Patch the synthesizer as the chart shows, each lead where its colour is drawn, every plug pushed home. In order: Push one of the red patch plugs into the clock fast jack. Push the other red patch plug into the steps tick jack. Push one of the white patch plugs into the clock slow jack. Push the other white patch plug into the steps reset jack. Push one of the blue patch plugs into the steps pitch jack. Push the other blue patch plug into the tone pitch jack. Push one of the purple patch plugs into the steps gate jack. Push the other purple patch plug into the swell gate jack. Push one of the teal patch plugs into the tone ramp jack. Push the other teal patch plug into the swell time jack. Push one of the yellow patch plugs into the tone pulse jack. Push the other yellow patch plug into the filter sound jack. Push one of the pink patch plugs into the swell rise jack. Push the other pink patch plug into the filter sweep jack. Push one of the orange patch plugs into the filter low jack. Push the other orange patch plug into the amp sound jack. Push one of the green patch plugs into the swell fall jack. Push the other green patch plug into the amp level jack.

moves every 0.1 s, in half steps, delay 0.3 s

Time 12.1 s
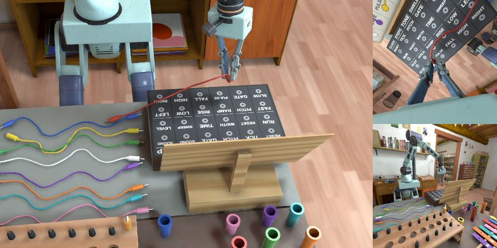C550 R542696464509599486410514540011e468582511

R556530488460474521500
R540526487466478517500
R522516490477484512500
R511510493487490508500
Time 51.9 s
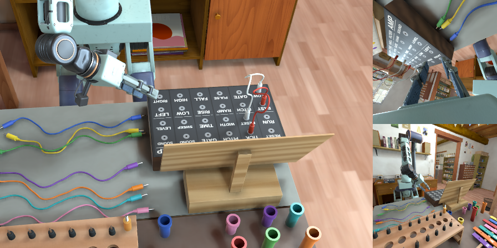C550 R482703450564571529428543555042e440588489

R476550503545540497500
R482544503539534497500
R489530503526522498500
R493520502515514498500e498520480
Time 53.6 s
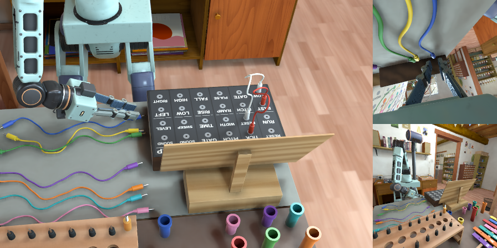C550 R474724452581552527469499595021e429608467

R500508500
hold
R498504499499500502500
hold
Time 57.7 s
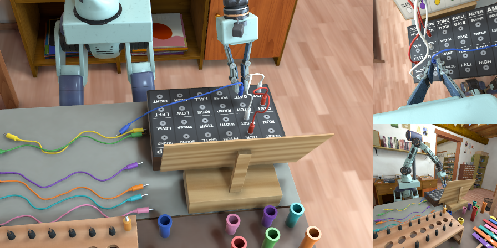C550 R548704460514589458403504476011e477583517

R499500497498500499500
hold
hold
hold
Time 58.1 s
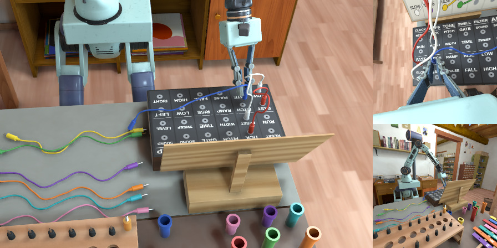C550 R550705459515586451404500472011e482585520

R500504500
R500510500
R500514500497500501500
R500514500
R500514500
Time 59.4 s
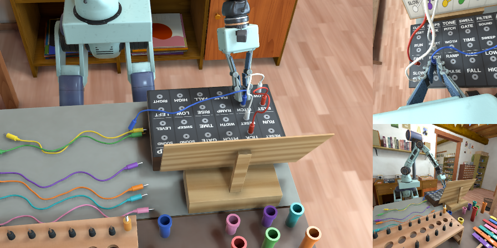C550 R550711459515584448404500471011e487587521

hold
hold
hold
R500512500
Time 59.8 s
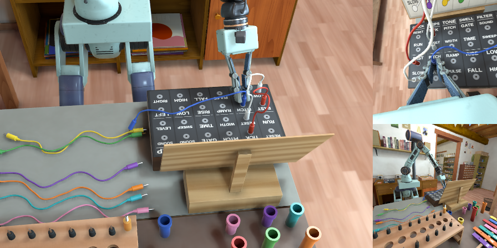C550 R550712459516584448404500471011e488588521

R498504499504500501510
R497502501504500501509
hold
hold
hold
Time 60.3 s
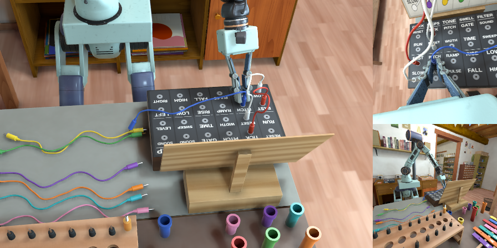C550 R550712459516584449404500471014e487588521

Re495500484
Re487500467
R501502498e485502462
Re485502462
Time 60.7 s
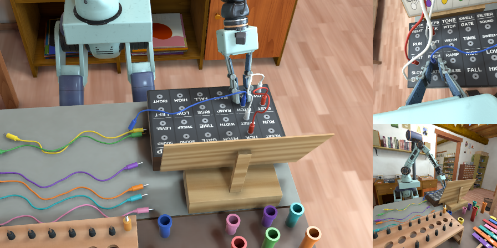C550 R550712459515585449404500471020e487587521

Re485504460
Re483504459
Re482506457
Re482508457
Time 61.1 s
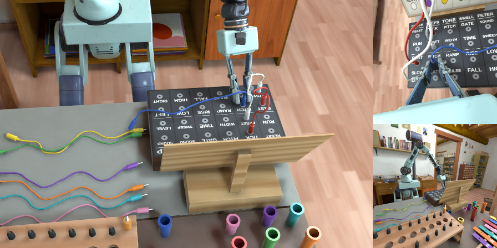C550 R550712459515585449404500471020e484588513

R498502499e481512454
Re481514452
Re483518448
Re481520446
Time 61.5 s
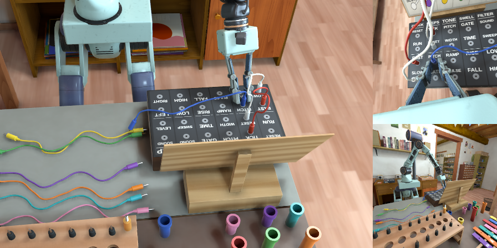C550 R550712459515585449404500471020e480589504

Re480526443
Re480530443
R500502500e481532446
R499496504e487518469
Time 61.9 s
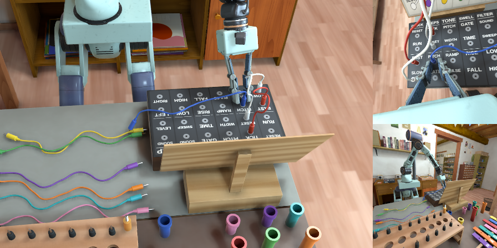C550 R550712459515585449404500471020e476592493

R498486508
R490470518501498503500
R482456524503496503500
R467446525505494506500
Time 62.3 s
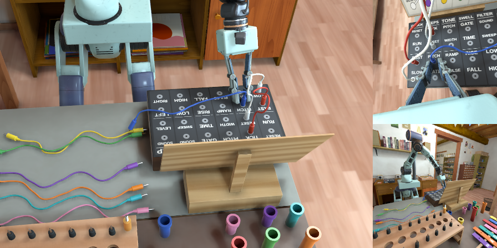C550 R550712459515585449404500471020e471598483

R451442524506492508500e437456541
R433450515508490509500e423456545
R420462502508488509500e419458552
R408478492507488511500e420466555
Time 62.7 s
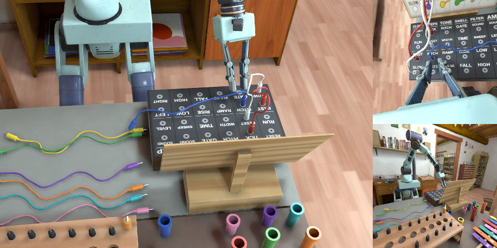C550 R545703464515586451405498468020e465591489

R404490485505488510500e428472562
R403502480505488510500e435480553
R404508479507488511500
R414512480508490509500e441498513
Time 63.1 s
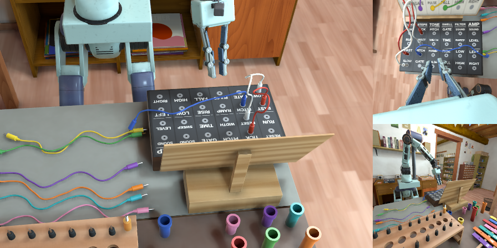C550 R529694465513589457409494460020e448582500

R424512481506492508500e445504502
R445510487502492507500e456508493
R464508493503494505500
R482504498501498504500
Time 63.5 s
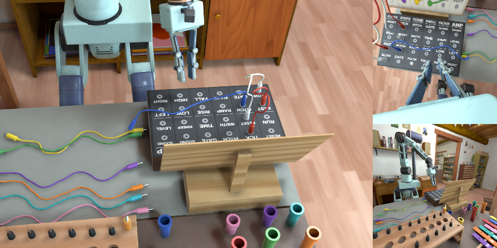C550 R508696461511592462413491451020e433579508

hold
hold
hold
R495502494501494503524
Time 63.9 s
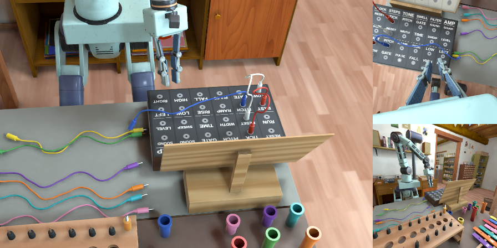C550 R500697459510593464416488447020e426581507

R488502490503484503500
R476502482505470506500
R465504477503458509500
R458508472505448512500
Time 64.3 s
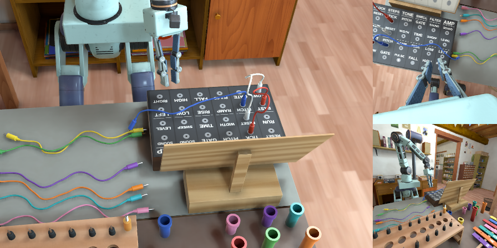C550 R500697459509593465417487446021e426581506

R453510469506440514500e414566446
R449512467507438517500e422572448
R451516468507438517500e438568458
R455518469507436517500e449564461
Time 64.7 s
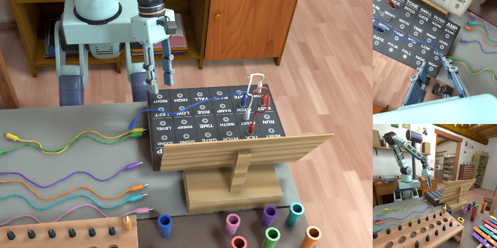C550 R493698454513595471438485423044e411589498

R456520472505436516500e461560463
R462520475505436516500
R465522479505436516500
R472524481508436515500
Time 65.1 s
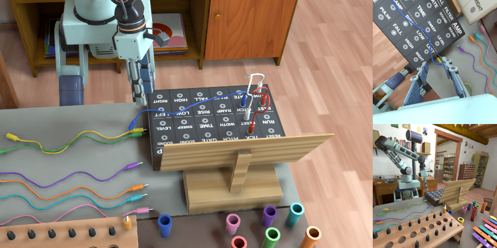C550 R482701447513598483482486403044e395605488

R478524485508438515500e501540463
R485522489506444514500e509534465
R490520493503452511500e510524474
R495514496501466509500e510514482
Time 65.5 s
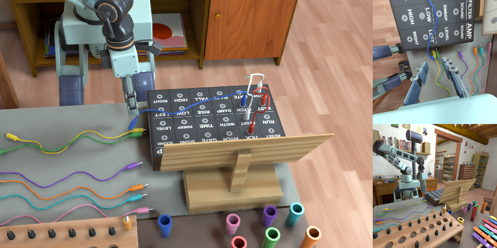C550 R475706442507600494531492405044e391616480

R496508499502480507500
R498504499501490503500
hold
hold
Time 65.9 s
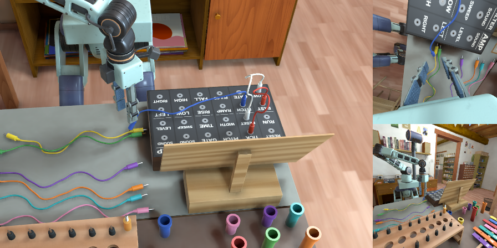C550 R472710440500600499562499422044e393622474

hold
R502504501499502502477
R502512501497504501500
R504520501497506503500
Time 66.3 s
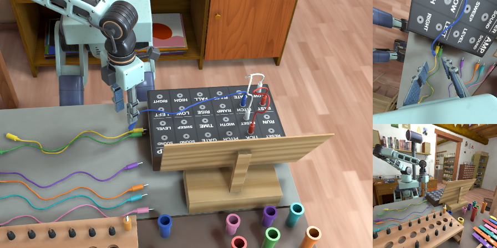C550 R472710440499600499566500425044e393622473

R503528503497508503500
R505532504497508503500
R505532506497508503500
R507528504
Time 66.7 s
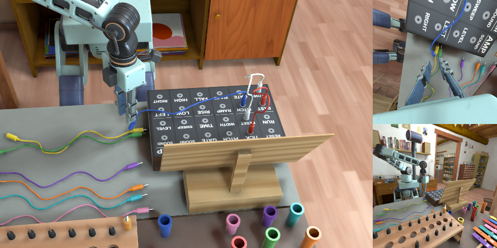C550 R472713441498600498564500423020e395622472

R508524507499502502500
R506520506e506512487
R507516504
R505510504
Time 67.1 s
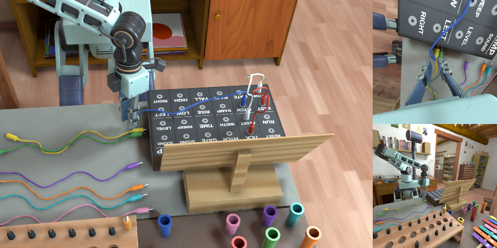C550 R474720441495600496560500420021e398622470

R504506501
R502504501
R500502500
hold
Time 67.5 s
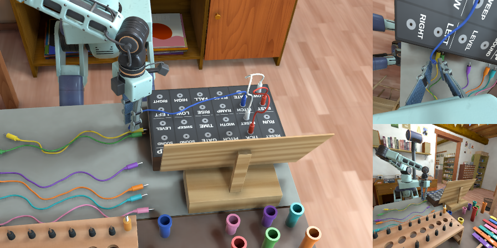C550 R475723443495600496559500420021e399624468

hold
hold
R500500500500500500479
hold
hold
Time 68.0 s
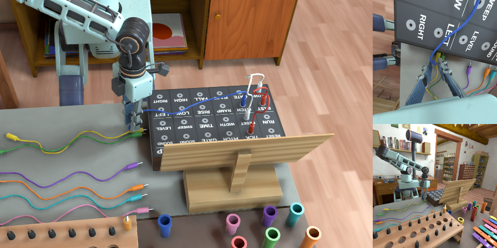C550 R475724443495600496559500420021e399624467

hold
hold
hold
R500498500
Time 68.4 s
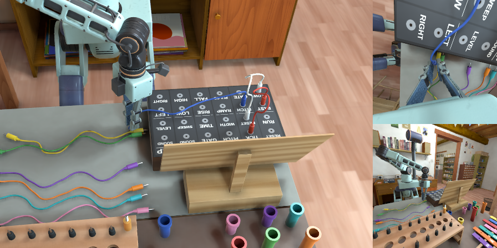C550 R475724443495600496559500420012e399624467

R500490500501502498500
R503478499501504496500
R509458497502508492500
R520442496504512489500e489488515
